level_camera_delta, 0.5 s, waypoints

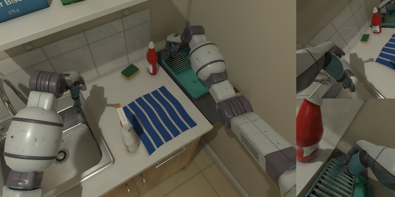R 122 870 937, -3 100 5, -55 -6 83, 6, tips 21 45 153, 29 71 155, 6 71 153. L -315 705 509, 0 100 0, 12 0 -99, 119, tips 21 14 152, 30 -130 154, 6 -130 154. Base. Camera 934, -2 82 57, 100 3 0

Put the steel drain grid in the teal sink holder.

R499510501495500497494t503521493i500486495m501495498 L500500500 B500500500
